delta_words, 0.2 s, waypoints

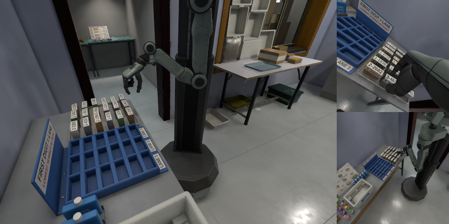R -213 413 886, -2 100 -1, -90 -2 -43, 21, tips 19 28 149, 20 85 150, 8 52 89, -13 48 80. Base. Camera 587, 0 54 84, 100 1 0

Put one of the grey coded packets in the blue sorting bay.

R left 29 down 10 away 30 open 1t500500500i500500500m500500500r500500500 B500500501
